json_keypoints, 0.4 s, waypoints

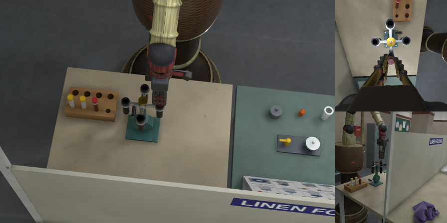R 550 191 280, 0 0 -100, -93 -37 0, 19. Camera 1308 532 1908, -40 -16 -90, -45 89 4
{"arm": {"points": [550.3, 190.9, 399.9, 568.1, 198.7, 279.9, 531.5, 184.2, 280.0]}}

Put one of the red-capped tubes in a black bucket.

{"arm": {"points": [548.7, 190.4, 383.3, 563.9, 197.1, 263.3, 533.9, 185.3, 263.2]}}
